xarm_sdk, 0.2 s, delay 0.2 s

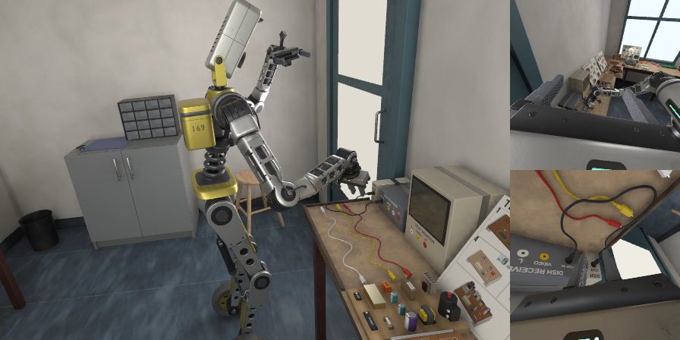R 494 -233 89, 43 27 -86, -53 85 0, 28. L 390 101 588, 10 -99 -12, -98 -8 -16, 110. Base. Camera -144 -1227 666, 21 90 -37, 96 -26 -9
right.set_servo_cartesian([494.2, -232.8, 88.9, 179.9, 30.8, -147.8])
right.set_gripper_position(214)
left.set_servo_cartesian([390.1, 101.3, 587.6, -127.7, -78.2, -136.8])
left.set_gripper_position(850)
base.move(0.0, 0.0, 0.0)

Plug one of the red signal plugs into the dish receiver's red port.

right.set_servo_cartesian([480.1, -222.1, 86.2, 180.0, 30.8, -130.9])
left.set_servo_cartesian([390.0, 101.5, 587.5, -127.8, -78.3, -136.7])
